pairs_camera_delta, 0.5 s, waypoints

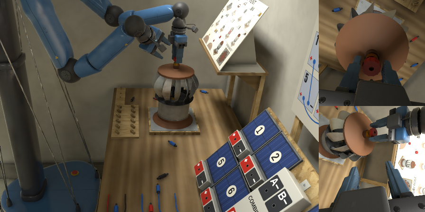R 14 -232 1324, 45 22 87, 49 -87 -4, 52. L 83 -222 1518, -4 87 49, -32 -47 82, 42. Base. Camera 893, 4 -87 -49

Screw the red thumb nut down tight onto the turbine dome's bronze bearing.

R: position x=+0 y=+0 z=+0 | L: position x=+0 y=+0 z=+0 rotation rx=+2.4 ry=-51.4 rz=-28.8 | base forward=+0 left=+0 turn_left=+0.0
